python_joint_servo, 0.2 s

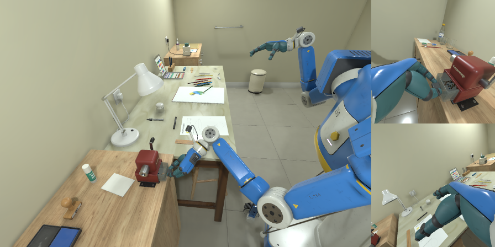R joints 0 45 62 129 -95 88 -116, 405 -424 345, 53 74 -42, 83 -56 4, 96, tips 15 -12 123, 21 106 124, 4 106 125. L joints 30 9 -24 88 -41 -103 139, 656 220 36, 75 21 -62, 26 -96 0, 7, tips 16 -31 124, 16 -62 125, 7 -44 67. Torso joints 566. Base. Camera 397 600 598, 34 -74 -58, -92 -39 -5
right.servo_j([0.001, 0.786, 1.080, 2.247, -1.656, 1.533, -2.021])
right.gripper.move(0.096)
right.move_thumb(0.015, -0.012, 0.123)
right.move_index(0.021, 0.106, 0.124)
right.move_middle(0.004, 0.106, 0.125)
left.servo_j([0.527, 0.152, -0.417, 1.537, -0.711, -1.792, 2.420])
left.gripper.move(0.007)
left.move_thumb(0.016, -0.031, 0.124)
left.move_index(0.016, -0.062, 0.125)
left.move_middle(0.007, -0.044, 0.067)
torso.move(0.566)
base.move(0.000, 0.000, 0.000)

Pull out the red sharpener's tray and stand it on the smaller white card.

right.servo_j([0.002, 0.788, 1.080, 2.246, -1.655, 1.533, -2.020])
left.servo_j([0.444, 0.160, -0.481, 1.673, -0.758, -1.857, 2.429])
left.gripper.move(0.000)
left.move_thumb(0.017, -0.048, 0.119)
left.move_index(0.018, -0.045, 0.119)
left.move_middle(0.007, -0.044, 0.065)
